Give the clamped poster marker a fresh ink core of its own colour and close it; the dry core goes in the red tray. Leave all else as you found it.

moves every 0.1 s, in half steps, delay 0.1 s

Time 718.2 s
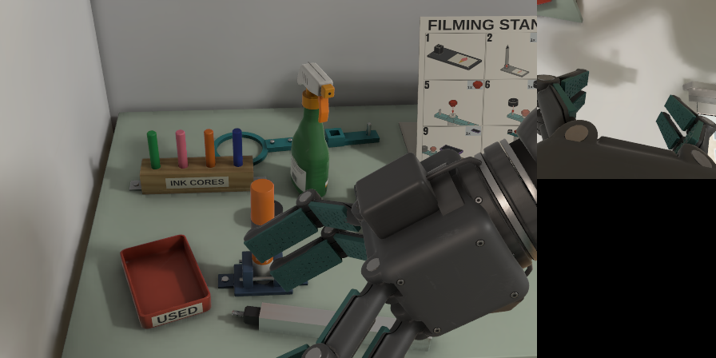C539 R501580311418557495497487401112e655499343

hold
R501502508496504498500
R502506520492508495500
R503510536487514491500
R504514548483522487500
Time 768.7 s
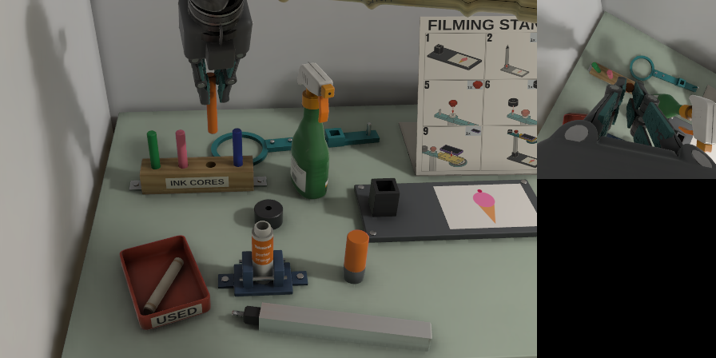C539 R485613441491590542597500522013e599558370

R540498396498500500500
R542500394
R542502394
R540504394
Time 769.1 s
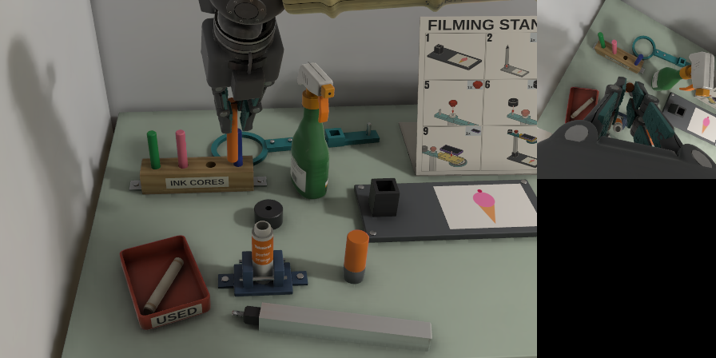C539 R494612416490590542597500523013e618545371

R538504403
R533506413
R523514442
R512522471
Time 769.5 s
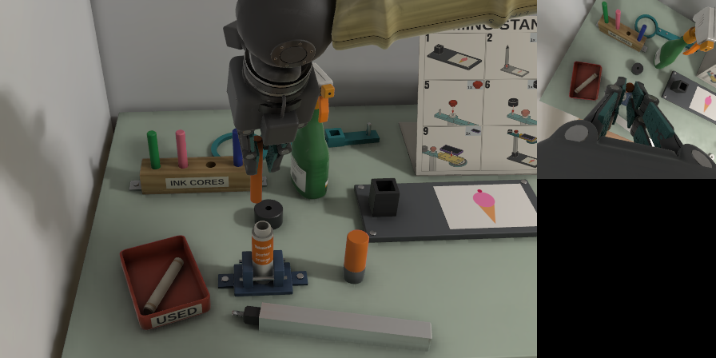C539 R501613399490590542597500522013e625540371

R503518490
R502510496
hold
R500502498
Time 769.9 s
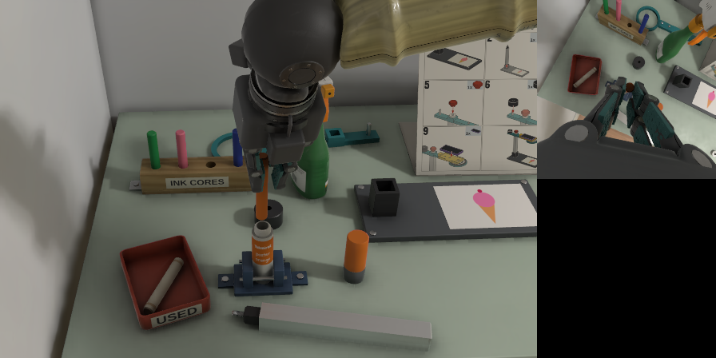C539 R502615397491591541597500522013e625540371

hold
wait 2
R500502498
R502506498
R502510498
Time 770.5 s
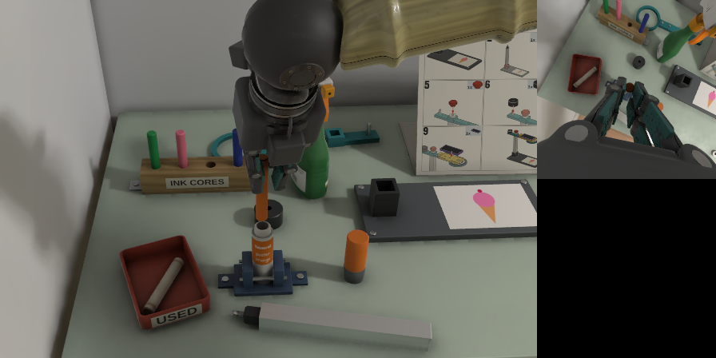C539 R502616397491591541597500522013e625541371

R500510500
R500510500
R500510498
R500510498
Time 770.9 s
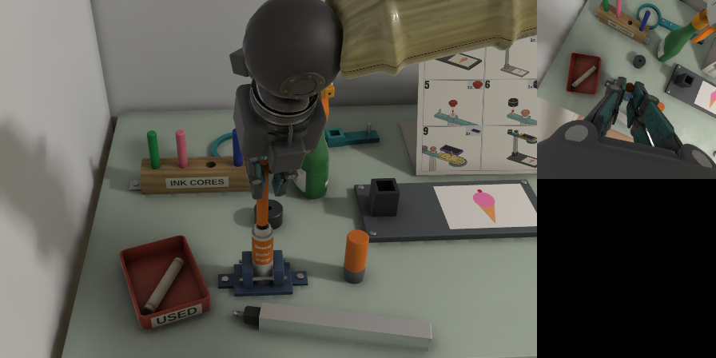C539 R502618397491591541597500522013e625541371

R500510500
R500508500
hold
hold
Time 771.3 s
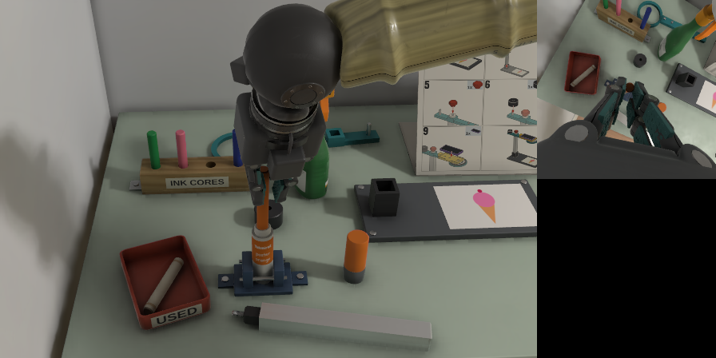C539 R502620397491591541597500522013e625542372

hold
R500512500
R500528500
R500542498
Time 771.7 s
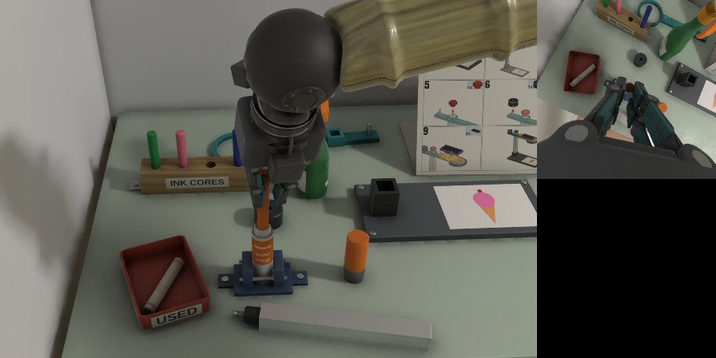C539 R502622397491591541597500522013e625543372

R498546498
R500548500
R500546500
R500536500
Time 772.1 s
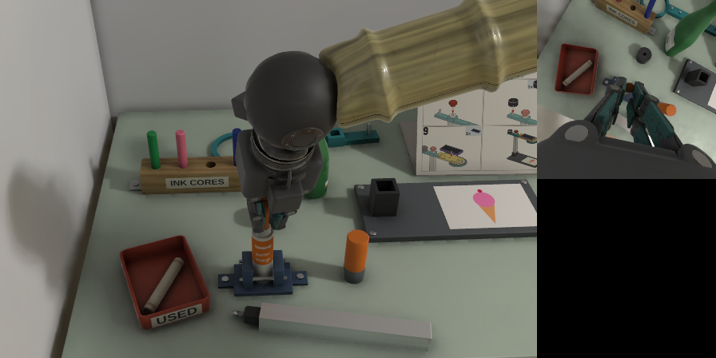C539 R502632397491590542598500522013e623547373

R500526498
R500514498
R500508498500500500516
hold
